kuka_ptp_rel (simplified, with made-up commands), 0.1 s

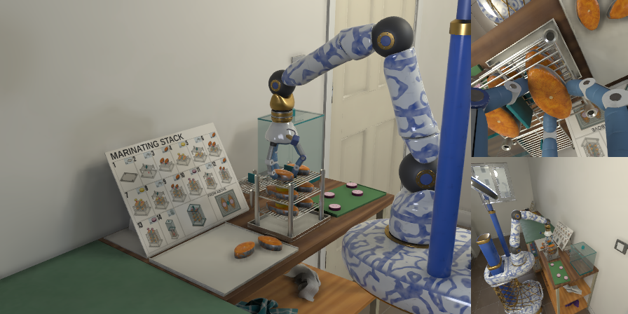R joints -33 10 -25 112 5 59 -24, 440 72 180, 0 0 -100, 86 51 0, 48, tips 0 -35 146, 26 16 146, -26 16 147. Torso joints 502. Base. Camera -463 1278 704, 63 -71 -30, -75 -66 -1

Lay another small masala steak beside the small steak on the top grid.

PTP_REL {A1 0.32, A2 0.19, A3 -0.08, A4 -0.06, A5 0.12, A6 -0.09, A7 -0.45}
GRIP(33.0)
